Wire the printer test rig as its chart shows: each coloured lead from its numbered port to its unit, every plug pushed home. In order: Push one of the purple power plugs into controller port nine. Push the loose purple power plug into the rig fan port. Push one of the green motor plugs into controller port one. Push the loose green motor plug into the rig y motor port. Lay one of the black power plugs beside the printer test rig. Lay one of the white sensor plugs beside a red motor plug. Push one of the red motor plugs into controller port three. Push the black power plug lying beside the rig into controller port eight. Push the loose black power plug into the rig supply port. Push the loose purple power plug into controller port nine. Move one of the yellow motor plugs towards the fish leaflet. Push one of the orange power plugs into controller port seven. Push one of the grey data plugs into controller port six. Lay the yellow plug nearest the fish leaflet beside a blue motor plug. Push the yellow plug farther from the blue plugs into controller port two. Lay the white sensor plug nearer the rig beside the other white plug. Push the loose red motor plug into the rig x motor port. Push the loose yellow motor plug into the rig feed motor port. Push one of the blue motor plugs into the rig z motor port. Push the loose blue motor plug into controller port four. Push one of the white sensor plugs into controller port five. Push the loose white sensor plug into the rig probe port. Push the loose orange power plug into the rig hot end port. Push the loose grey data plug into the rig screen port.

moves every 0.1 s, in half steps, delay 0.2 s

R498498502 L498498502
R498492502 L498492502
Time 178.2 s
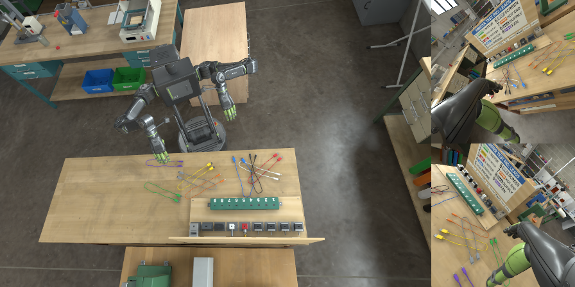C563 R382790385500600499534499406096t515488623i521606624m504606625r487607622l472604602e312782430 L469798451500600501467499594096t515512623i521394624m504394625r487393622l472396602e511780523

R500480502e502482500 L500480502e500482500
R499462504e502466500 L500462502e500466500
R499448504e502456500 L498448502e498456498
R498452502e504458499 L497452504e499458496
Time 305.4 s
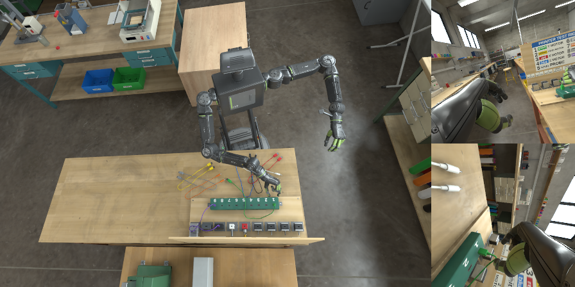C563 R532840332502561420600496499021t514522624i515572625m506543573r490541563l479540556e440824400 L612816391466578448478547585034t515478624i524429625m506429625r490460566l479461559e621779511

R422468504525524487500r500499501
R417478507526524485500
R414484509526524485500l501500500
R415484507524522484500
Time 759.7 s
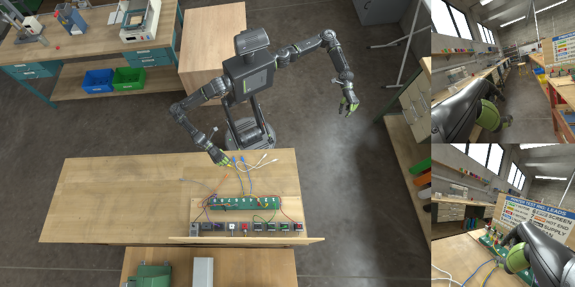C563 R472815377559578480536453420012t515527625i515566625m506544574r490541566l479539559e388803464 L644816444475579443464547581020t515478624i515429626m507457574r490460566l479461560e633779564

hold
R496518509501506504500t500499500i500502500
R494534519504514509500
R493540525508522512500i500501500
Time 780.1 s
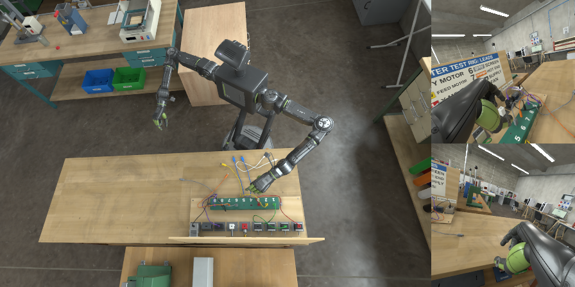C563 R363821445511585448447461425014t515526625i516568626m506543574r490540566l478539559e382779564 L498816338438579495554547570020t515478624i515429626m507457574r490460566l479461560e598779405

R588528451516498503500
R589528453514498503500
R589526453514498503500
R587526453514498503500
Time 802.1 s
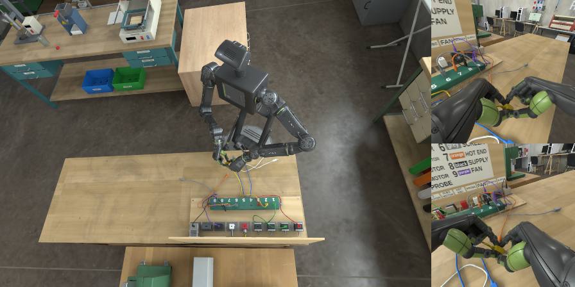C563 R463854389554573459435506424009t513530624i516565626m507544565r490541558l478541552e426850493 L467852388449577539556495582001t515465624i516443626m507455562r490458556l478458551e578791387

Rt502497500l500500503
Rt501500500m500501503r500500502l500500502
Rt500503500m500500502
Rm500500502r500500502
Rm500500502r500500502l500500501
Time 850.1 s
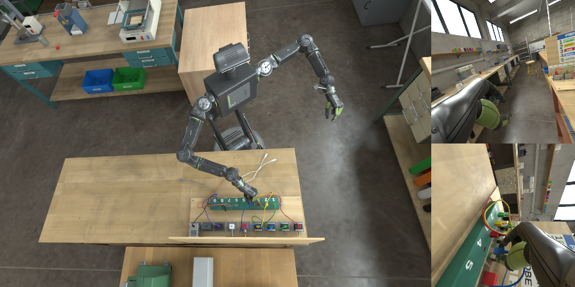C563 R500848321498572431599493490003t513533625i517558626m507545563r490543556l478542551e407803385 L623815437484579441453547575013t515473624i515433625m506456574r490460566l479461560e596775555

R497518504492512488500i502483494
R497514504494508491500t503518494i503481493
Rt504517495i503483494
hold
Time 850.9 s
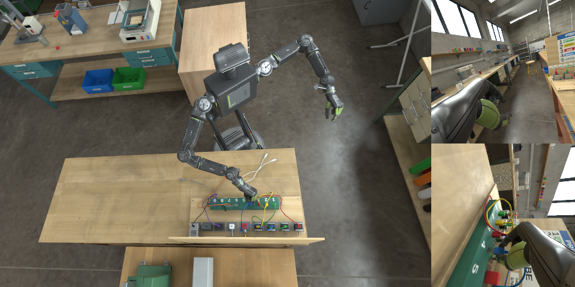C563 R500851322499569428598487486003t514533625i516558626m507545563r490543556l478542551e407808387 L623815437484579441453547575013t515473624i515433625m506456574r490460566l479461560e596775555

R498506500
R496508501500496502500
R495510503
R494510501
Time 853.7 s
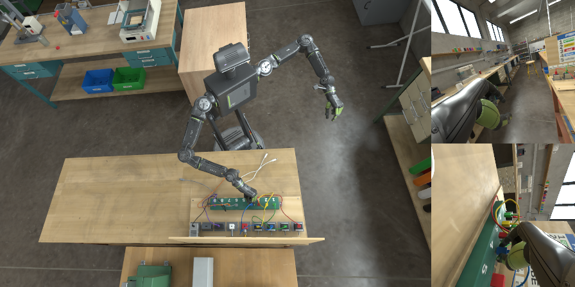C563 R500856322500570428599489490000t508537624i516560627m507545563r490543556l478542551e407808387 L623815437484579441453547575013t515473624i515433625m506456574r490460566l479461560e596775554

R488538500
R488544498
R489538496
R489534496
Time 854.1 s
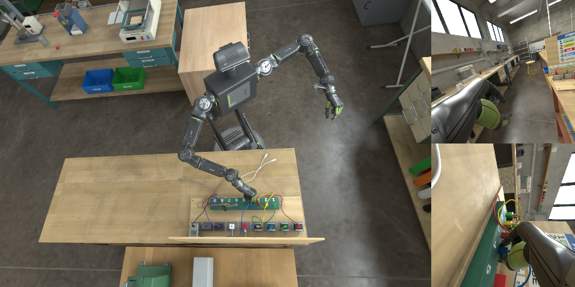C563 R499858322501569427599488490000t506538623i515560627m507545563r490543556l478542551e407810388 L623815438484579440453547575013t515473624i515433625m506456574r490460566l479461560e597775554

R493520496
R495506495
R497498495
R497496495
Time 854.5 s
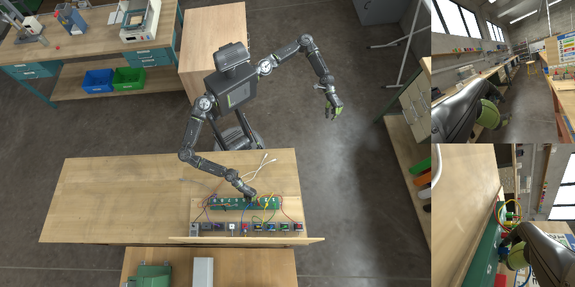C563 R499857322501569428599488490000t506537623i515560627m507545563r490543556l478542551e407810388 L623815438484579441453547575013t515473624i515433625m506456574r490460566l479461560e597776554

R496496497
hold
hold
hold
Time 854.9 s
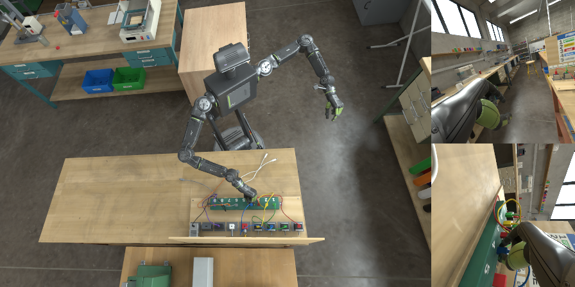C563 R500857322500570429599489490001t509537624i516560627m507545563r490543556l478542551e407809387 L623815437484579441453547575013t515473624i515433625m506456574r490460566l479461560e597776554

Rt509526489i505469486m500500501r500500501l500500501 L486502497502498498500t500496499i500503499
Rt508513495i503483493m500499505r500499502 L475506495504496499500t501488497i502511497m500500498r500499498l500500498
R494500499t507497500i500500498m500499510r500498505l501498504 L469508492504494499500t500495499i501504499m499500500r500499500l500500499
Rt506491501i499506499m500500506r500498508l501497507 L467508491506494499500t501489497i502510498m500500498r500500498l500500498
Rt505491501i498507499m500500506r500499507 L463510490506494499500t499506502i499495502m500500501r500500501l500500501
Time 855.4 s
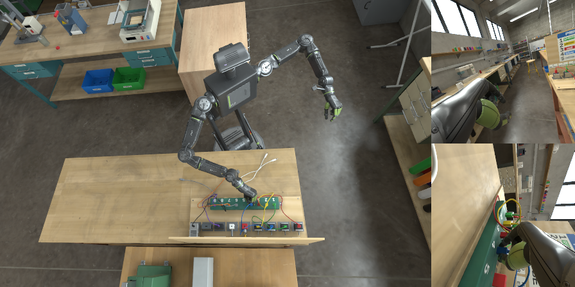C563 R500857322500570429599489490001t509536624i517560627m507544564r490542557l478542552e407809387 L621816436485580442452546575007t515469623i516437624m507456574r490460566l479461559e597775554

Ri498506499m500500502 L463508490504494499500t500498500i500502500m501500500r500501500l501500500
Rt502494500m499500502r500500502l500500502 L462510488504494499500t499508502i498493502m500500502r500500501l500500501
Rm499500501 L464512488506494499500i499496501r500500501l500500501
R500498502t503497500i499501500 L456514487508492500500
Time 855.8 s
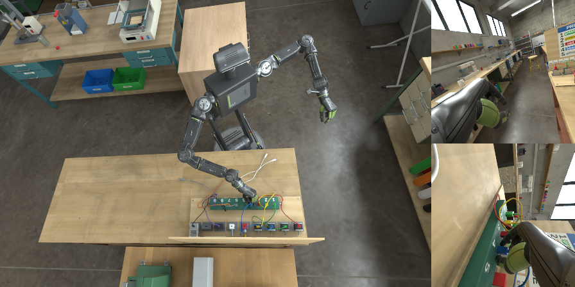C563 R499857322500570429599490490012t514528624i515567625m507544573r490540565l479539558e407809387 L613819434488583445449543575002t515465623i516440624m507457573r490460565l479461559e597776553

R498492508m500500501 L433524480512488500500
R495484515t503498501 L412532473515486499500
R493474523t501500501i500499501 L404534470515484497500
R492466531t498502500i500498500 L406532470517484497500
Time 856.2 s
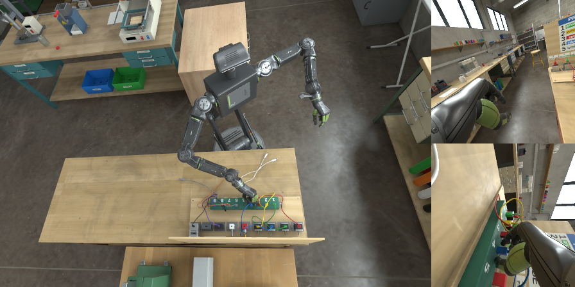C563 R499856323500570429599490490016t516525624i515568625m506544574r490540566l479539559e406808387 L602824430492587451443537574009t515471624i515436625m506456574r490460566l479461560e601783547

R492458531t498503500 L406534472518484500500
R493454525502502498500i500498500 L406536472518484500500
R496450518514508493500 L406536472518486500500
R498448510527516487500 L406534470518486500500
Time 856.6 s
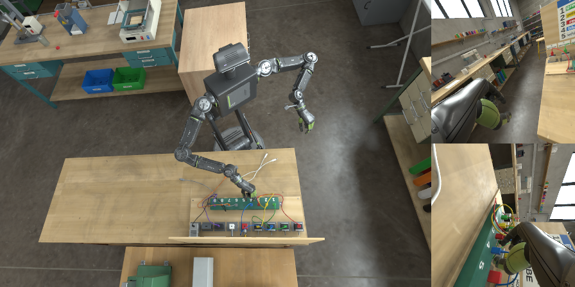C563 R498850328500570429599490490014t515526625i515567625m506544574r490540566l479539559e402806388 L584831425497591459436530571010t515471624i515436625m506456575r490460566l479461560e604796532

R498446502530520484500 L406536470518484500500
R496446499530518484500 L406536472518484500500
R490446500528518481500 L406536472518486502500
R483450503526518481500 L410534473518488502500
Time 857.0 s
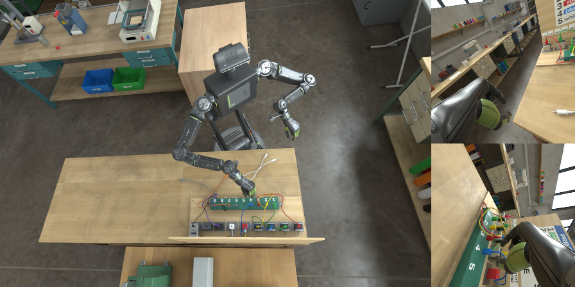C563 R497839330500582442596483476013t515527625i515567626m506544574r490540566l479539559e401800387 L562840418501596473428520566010t515471624i515436625m506456575r490460566l479461560e596818496

R474462505524514483500 L415532476518488502500e437516399
R469472504522512482500 L423528478516490503500e465456395
R464476505521514480500 L425530476516490503500e474422390
R460476506523516478500 L424538474518488504500e454434396
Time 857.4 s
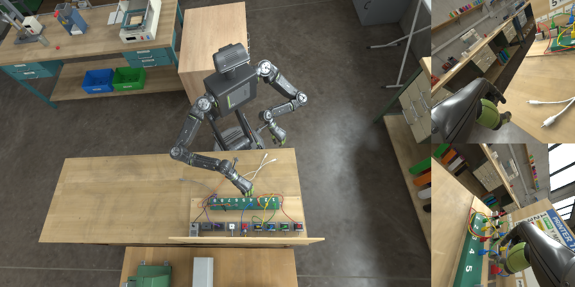C563 R494831331505590457590478463013t515527625i515567626m506544574r490540566l479539560e398797387 L545846413502599484422511562010t515471624i515436625m506456575r490460566l479461560e585823478

R454476507523516476500 L435544480516488503500e446468425
R451476508522514472500 L461548490514490503500e463488460
R453476511520514472500 L486536497e483494484
R455476511518514471500 L500514502504498503500e498498498
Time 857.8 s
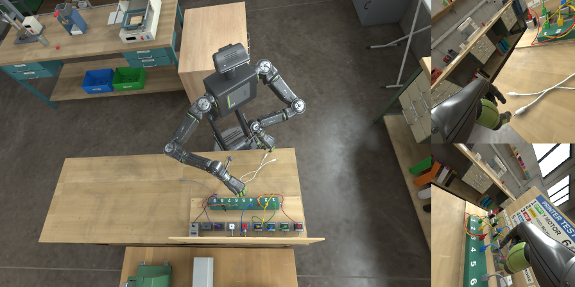C563 R484826332518595474579470447013t515527625i515567626m506544574r490540566l479539560e387791394 L528856408501600497417503555010t515471624i515436625m506456575r490460566l479461560e574811456

R455478509519512469500
R453480509519512469500
R451478508515512466500
R451480510513512466500
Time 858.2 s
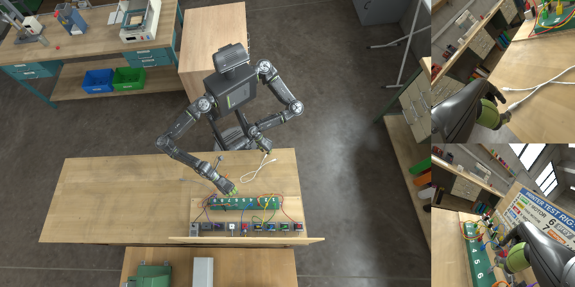C563 R475821334538591484566462435013t515527625i515567626m506544574r490540566l479539559e377785402 L527860408500600501416500554010t515471624i515436625m506456575r490460566l479461560e574810456

R453480511510510471500 L500498502
R459480510509506477500
R468484508505506485500
R483488505502504492500
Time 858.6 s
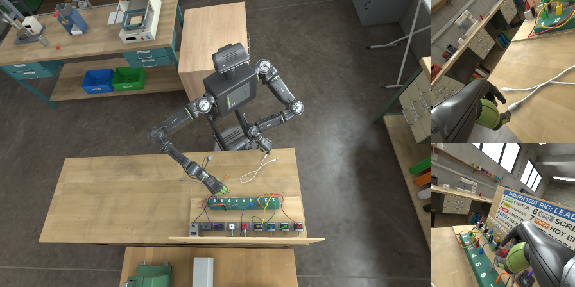C563 R466817336555583488552455427013t515527625i515567626m506544574r490540566l479539560e371778409 L527860407500600501416500554010t515471624i515436625m506456575r490460566l479461560e574810456

hold
hold
hold
hold
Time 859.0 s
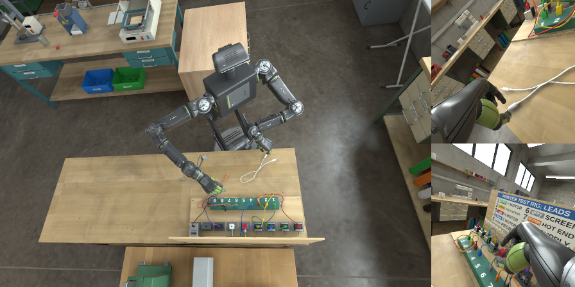C563 R461815336560579488547453425013t515527625i515567626m506544574r490540566l479539560e369774412 L527860407500600501416500554010t515471624i515436625m506456575r490460566l479461560e574810456

hold
R505496505
R507494506
hold
hold
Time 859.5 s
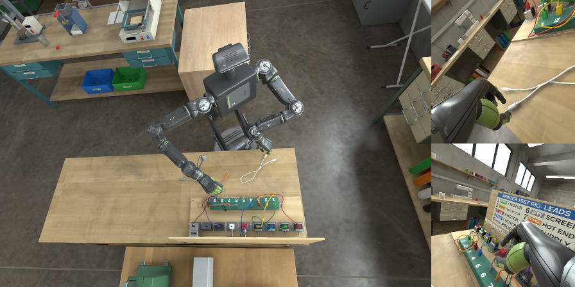C563 R462815336560579489547453425013t515527625i515567626m506544574r490540566l479539559e369774412 L527860407500600501416500554010t515471624i515436625m506456575r490460566l479461560e574810456

hold
Rt500498501i500503501m500500502
Rt500488502i501514502m499501515
Rt500475501i504526501m498518538
Rt500467498i507532498m499549546
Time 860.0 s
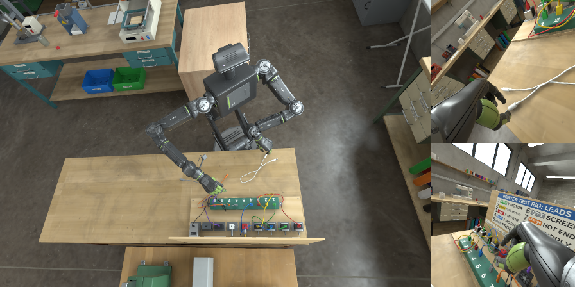C563 R462815337560579489547453425019t515524626i515572627m506543579r490540566l479539560e369774412 L527860407500600501416500554010t515471624i515436625m506456575r490460566l479461560e574810456

Rt500472496i506524497m500560532
Rt500484497i505513497m502538512
Rm502520501
hold
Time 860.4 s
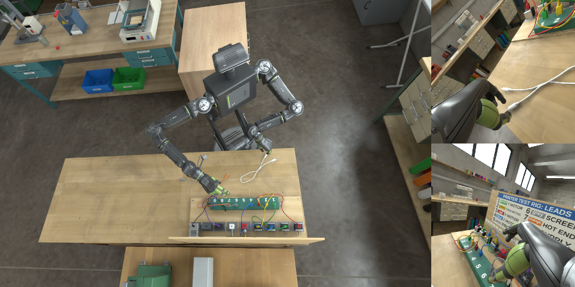C563 R462815337560579489547453425096t515489623i522605625m505599626r490540566l479539560e369774412 L527860407500600501416500554010t515471624i515436625m506456575r490460566l479461560e574810456

hold
Rt500502501i501500500m500499500 L509514496
Rt500511502i501491500m500489500 L514530491498502500500
Rt500511501 L511536494
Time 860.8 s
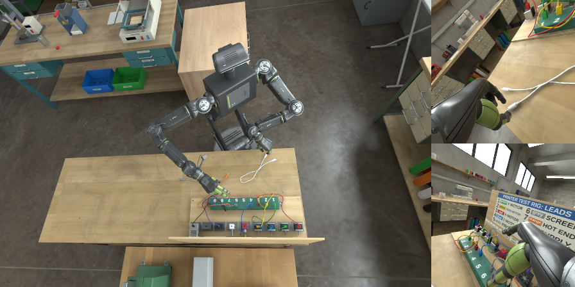C563 R462815337560579489547453425096t515488623i523601626m506606626r490540566l479539560e369774412 L527861407500600501416500554010t515471624i515436625m506456575r490460566l479461560e574811456

Rt500513501i500493499m500489500 L504532499
Ri500492499m500489500 L502524502
Ri500490500m500489500 L500518502
Rt500503498i500489500m500488500
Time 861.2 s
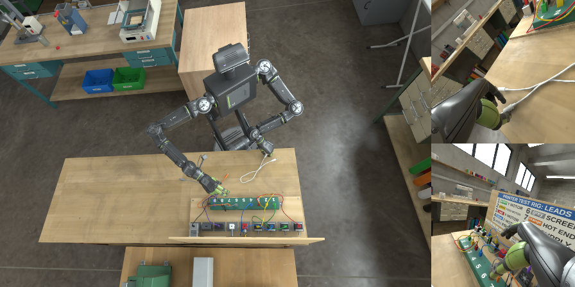C563 R462815337560579489547454425075t515502627i524591626m506593626r490540566l479539560e369774412 L529867406500600500416500554010t515471624i515436625m506456575r490460566l479461560e574813458

Rt500507499i500489500m500488500
Rt500509500i500488500m500488500
R504498503t500511500i500488500m500487500
Rt500511500i500494500m500494500 Lt501501500
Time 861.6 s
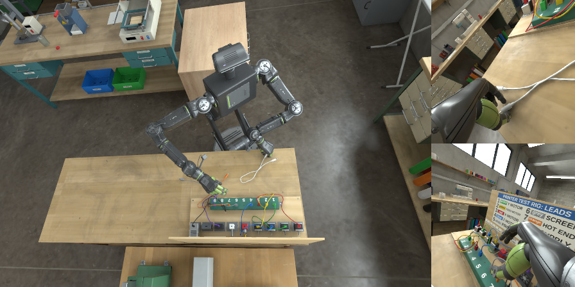C563 R462815337560579489547453425054t515509624i524577626m506578626r490540566l479539560e369774412 L529869406500600500416500554009t514471624i515436625m506456575r490460566l479461560e574814458

Rt500511500i500495500m500495500
Rt500510500
Rt500502499i499496499m500496499
Rt500501499i500499499m500498499 Lt501496500i500504500
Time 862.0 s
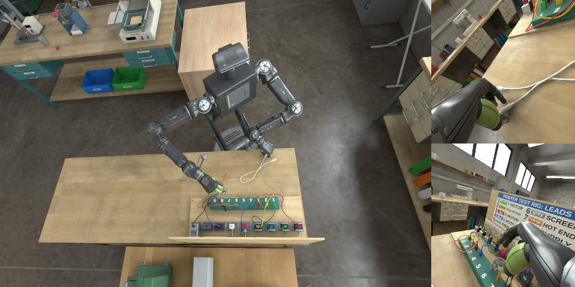C563 R462815337560579489547453425029t515523625i524567626m506567626r490540566l479539560e369775412 L529869405500600500416500554010t514471624i515436625m506456575r490460566l479461560e574814458

Rt500503500m500500499
Ri500501500m500501500 Li500505500
Lt500496500i501506500
Rt500501500 Li501506500
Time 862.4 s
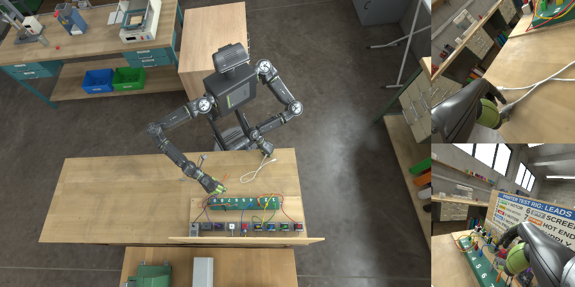C563 R462815337560579489547453425025t515526624i524566625m506566625r490540566l479539560e369775412 L529869405500600499416501554006t515468624i515438626m506456574r490460566l479461560e574814458

Lt500497500i501507499
Lt500497500i501508499
Lt500499500i500504499
Lt500494498i501508497m500500499r500500499l500500499
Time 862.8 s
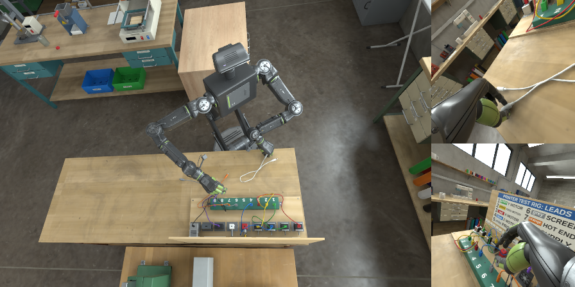C563 R462815337560579489547453425024t515527624i523566625m506566625r490540566l479539560e369774412 L529869405501600499416501554001t515465624i516442626m506456574r490460566l479461560e574814458

Lt501489496i502513495m500500497r500500497l501500497
Lt502486495i503515494
Lm500500497r500500497l501499497
Lm500500497r500500497l501500497
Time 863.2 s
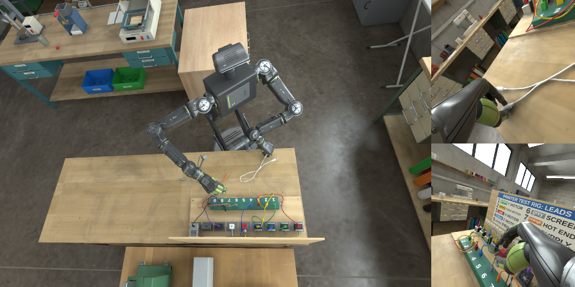C563 R462815337560579489547453425024t515527624i523566625m506566625r490540566l479539560e369774412 L529869405501600499416501554000t515464624i516443626m506456573r490460564l479461558e574814458

Lm500500497r500500497l500500498
Lm500500497r500500497l500500498
hold
Lm500500497r500499497l500499498
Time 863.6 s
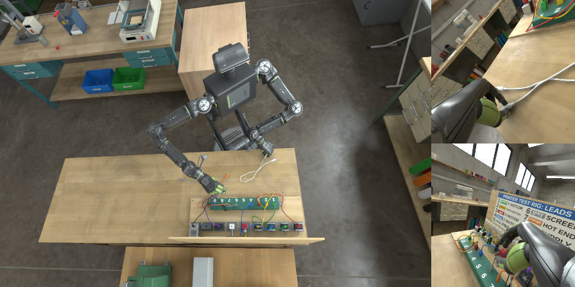C563 R462815337560579489547453425024t515527624i523566625m506566625r490540566l479539560e369774412 L529869405501600499416501554000t515464624i517443626m506456569r490460560l479461554e574814458

hold
Lm500500497l500499498
Lm500500497r499499498
L499498504
L499494504
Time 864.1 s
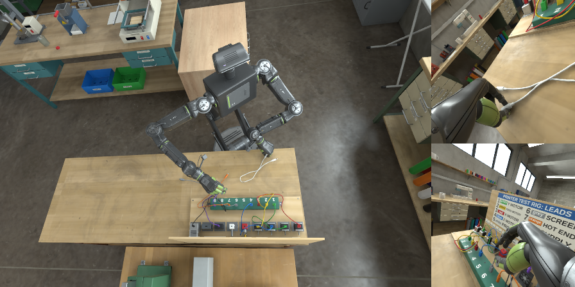C563 R462815337560579489547453425024t515527624i523566625m506566625r490540566l479539560e369774412 L529869405501600499416501554000t515464624i517443626m506456564r490459557l479459552e574814458

L499486504m500499499r500498499l500499499
L502476502e504484493
L502468502
L500462502
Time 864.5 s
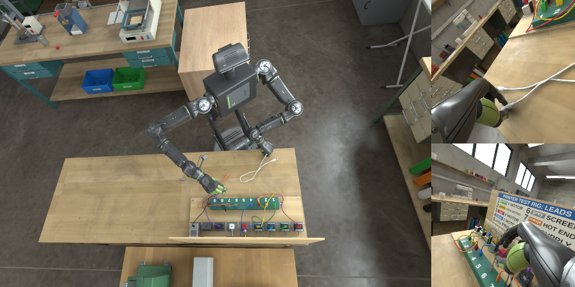C563 R462815337560579489547454425024t515527624i523566625m506566625r490540566l479539560e369774412 L529866406500600500416500554000t515464624i517444626m507455563r490457556l478458551e574813458

L499468504
L502482502
L502494502
hold
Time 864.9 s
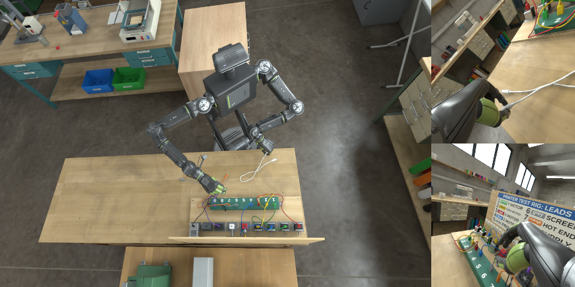C563 R462815337560579489547453425024t515527624i523566625m506566625r490540566l479539560e369774412 L529861406500600500416500554000t515464624i517444626m507455563r490457556l478458551e575810457

hold
R511500508502502502500 L499490504496500501500t502486495
R521504515503504507500 L499484504491498502500
R529504518504504509500 L502480502489498502500
R529504516504506509500 L502480502489498502500
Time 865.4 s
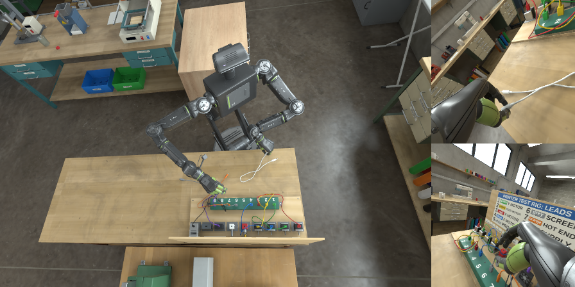C563 R463816337559580489547455424024t515527624i523566625m506566625r490540566l479539560e369774411 L529860406500600498416501554000t515464624i517444626m507455563r490457556l478458551e576810457

R535506518506510511500 L500480500485496503500
R539508520508514518500 L499482496479494504500
R543508519510516520500 L498484491475494503500
R548508522511518525500 L495490483471494504500e498502500
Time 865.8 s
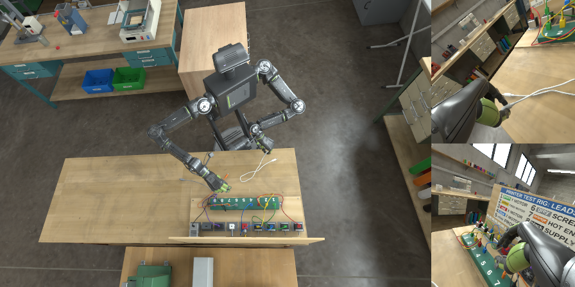C563 R470818340551585489546462420024t515527624i523566625m506566625r490540566l479539560e372779408 L529856405498599488415505552000t515464624i517444626m507455563r490457556l478458551e577810458

R554512526513518527500 L493496476469494504500
R556514524515518528500 L493498474467494503500
R556516524516516530500 L493498474467494503500t503486495i501514495
R556516526516516530500e601540437 L493498476467496503500
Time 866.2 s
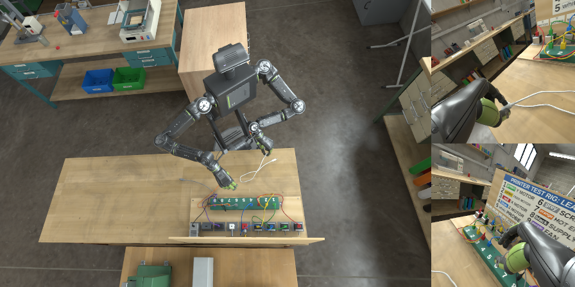C563 R479821345534594492540478411024t515527624i523566625m506566625r490540566l479539560e384793396 L527854399497594467412513546000t515464624i517444626m507455563r490457556l478458551e576812459

R555514528518516530500 L491498476465498501500
R556514526518514530500 L491498476465498501500
R556516526521512529500 L491498474465498501500
R556516526521512529500 L493498474465498499500e483526505
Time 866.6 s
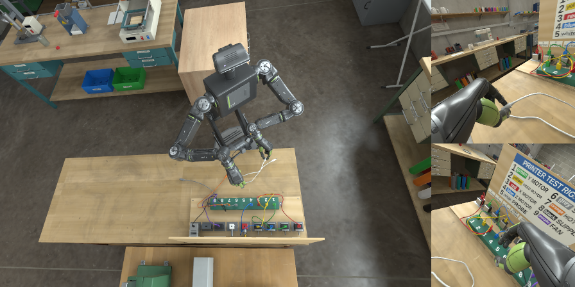C563 R489824349516599500533495406024t515527624i523566625m506566625r490540566l479539560e401799387 L526854393496585447411521540000t516464624i516443626m507455563r490457556l478458551e575814459

R556516526521512529500 L493500474467498499500e481534512
R556516524523510527500 L493498474474500499500e479536514
R556518524523510527500e601480486 L492498478482500498500e481528510
R556518526523508525500e594464489 L496498489490500500500e491516504
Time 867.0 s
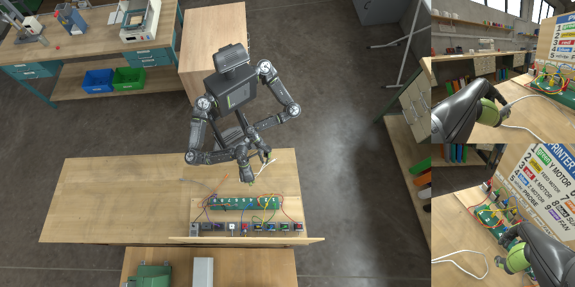C563 R501828355495599515523516404024t515527624i523566625m506566625r490540566l479539560e424801379 L524853386498569428410530532000t516464624i516443626m507455563r490457556l478458551e571820460

R556516526525508526500e591456494 Le500504502
R554518524528506524500e593458503
R554518524528504522500e592460511
R552522525528504520500e596466518
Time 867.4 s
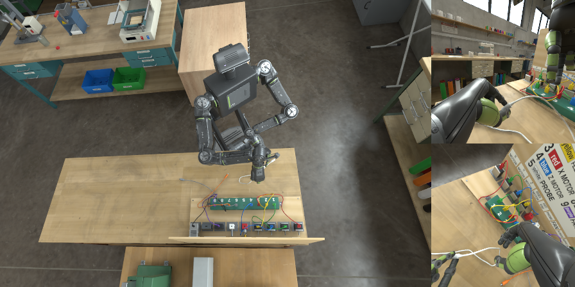C563 R512832360478591534511537408024t515527624i523566625m506566625r490540566l479539560e445794377 L523853383498562422410533529000t516464624i516443626m507455563r490457556l478458551e569824461

R545526528528504520500e590476527
R530534533529502518500e578486528
R515536536524502513500e555494522
R502532531513500507500
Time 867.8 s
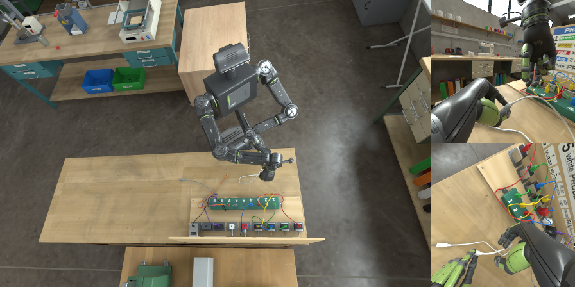C563 R523838367463574556499560420024t515527624i523566625m506566625r490540566l479539559e469787383 L523853383498562422410533529000t516464624i516443626m507455563r490457556l478458551e569823461

R495522523 Lt501487496
R495510513
hold
R500498502
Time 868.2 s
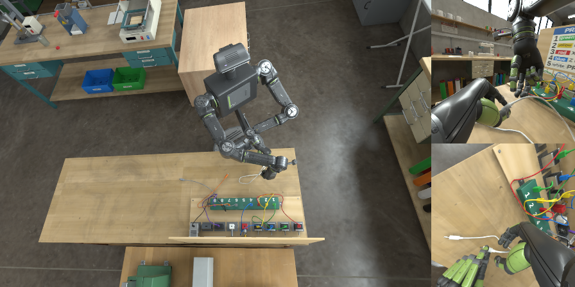C563 R524844373460567562496567426024t515527624i523566625m506566625r490540566l479539560e470788384 L523853383498562422410533529000t516464624i516443626m507455563r490457556l478458551e569824461

hold
hold
hold
R496498501
R496500501
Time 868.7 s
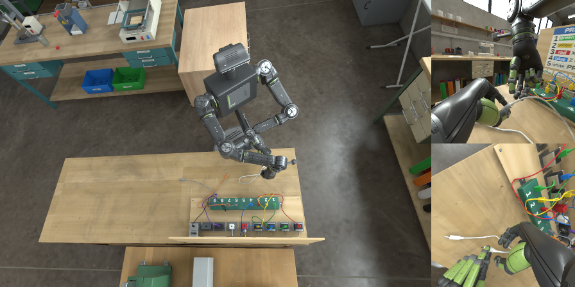C563 R524844373460567562496566425024t515527624i523566625m506566625r490540566l479539560e470788384 L523853383498562422410533529000t516464624i516443626m507455563r490457556l478458551e569824461

hold
hold
hold
R498506508
R500514512
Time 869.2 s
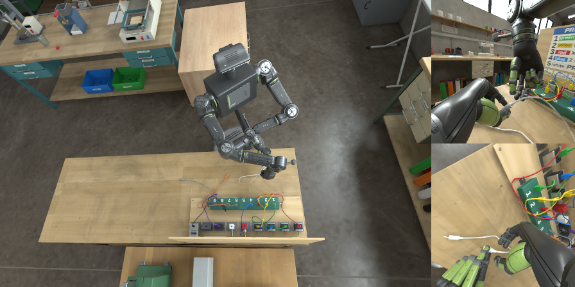C563 R524844373460567562496566425024t515527624i523566625m506566625r490540566l479539560e470788383 L523853383498562422410533529000t516464624i516443626m507455563r490457556l478458551e569824461

R497516514502498502500
R497514516
R497514516
R498510512
